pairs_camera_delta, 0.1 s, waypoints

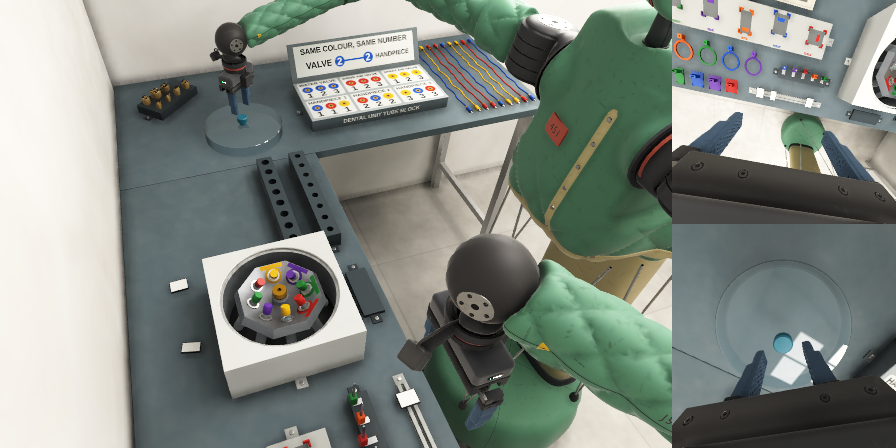R -290 -358 1500, -2 69 72, 44 -64 63, 50. L 150 196 639, -2 69 73, -31 -69 65, 110. Base. Camera 947, 2 -69 -73

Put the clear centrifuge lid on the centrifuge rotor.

R: position x=+0 y=+12 z=+11 | L: position x=+0 y=+1 z=+0 rotation rx=+0.0 ry=-0.1 rz=+0.0
